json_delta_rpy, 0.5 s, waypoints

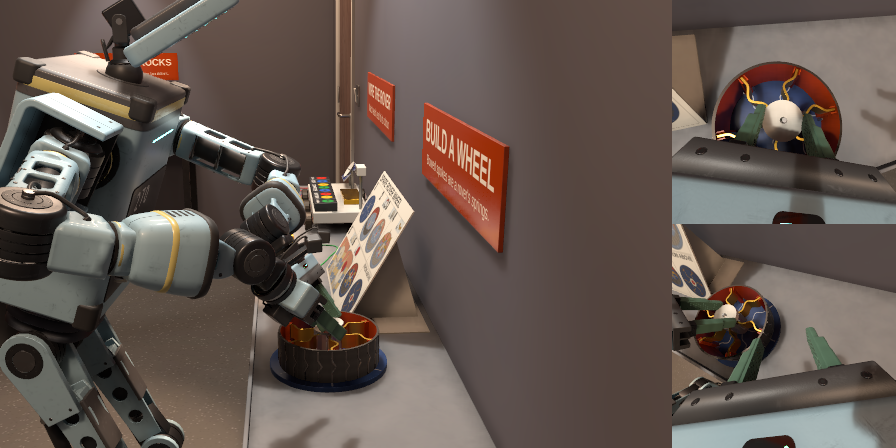R 470 -333 153, 55 44 -71, 62 -78 0, 60. L 473 -164 94, 58 -20 -79, -33 -94 0, 51. Camera 496 -1443 630, -1 96 -27, 100 1 0

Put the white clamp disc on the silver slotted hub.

{"left": {"position": {"x": 0.0, "y": 0.0, "z": -11.3}, "grip": 0.37}}
